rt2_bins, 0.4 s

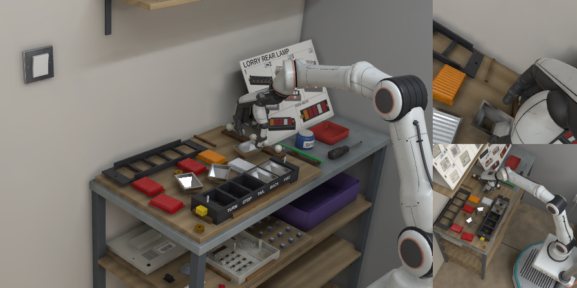R 771 -124 83, 1 0 -100, 100 -7 1, 41, tips 21 23 177, 21 110 178, 9 62 105, -14 57 94, -30 55 85. Camera -462 1258 969, 63 -63 -45, -68 -73 7

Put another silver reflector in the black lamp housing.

0 128 128 112 127 127 130 177 128 128 128 128 128 128 128 128 128 128 128 128 128 128 128
